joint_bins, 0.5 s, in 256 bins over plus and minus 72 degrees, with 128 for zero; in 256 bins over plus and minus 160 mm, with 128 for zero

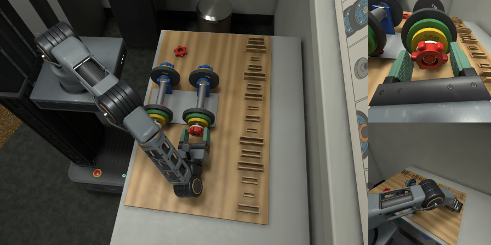R joints 39 83 58 60 113 15, 500 -164 95, 4 100 0, 95 -4 31, 68. Torso joints 541. Base. Camera 575 -585 1006, -12 45 -89, 99 12 -7

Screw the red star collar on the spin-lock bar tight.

128 127 129 128 128 27 183 128 128 128 128
